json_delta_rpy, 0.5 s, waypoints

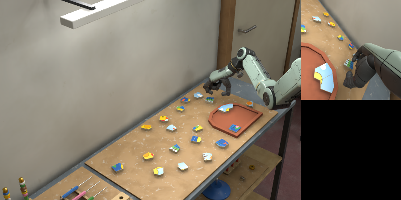R 654 -269 60, -1 0 -100, 90 43 -1, 24, tips 22 26 128, 22 87 130, 8 52 90, -14 49 80. Base. Camera -359 1302 1227, 58 -61 -54, -74 -68 -2

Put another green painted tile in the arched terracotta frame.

{"arm": {"position": {"x": 44.2, "y": -4.3, "z": -10.0}, "rotation": {"roll": -0.2, "pitch": -0.4, "yaw": 0.1}, "grip": 0.22, "thumb": {"thumb_x": 0.7, "thumb_y": -1.0, "thumb_z": 0.5}, "index": {"index_x": 0.0, "index_y": 1.0, "index_z": 0.0}, "middle": {"middle_x": 0.0, "middle_y": 0.0, "middle_z": 0.5}, "ring": {"ring_x": 0.0, "ring_y": 0.0, "ring_z": 0.5}}}
